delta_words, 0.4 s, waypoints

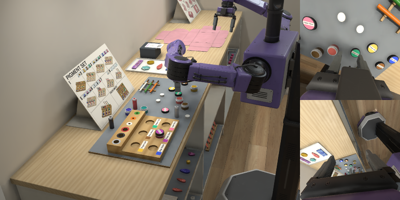R 389 649 1948, -21 92 -33, 84 0 -54, 94. L 91 817 1566, 0 100 -1, 2 1 100, 49. Base. Camera 885, -3 49 87, 100 6 0

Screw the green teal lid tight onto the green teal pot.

R near 1 L right 5 down 14 away 22 tipaway 1 ccw 17 B501500500
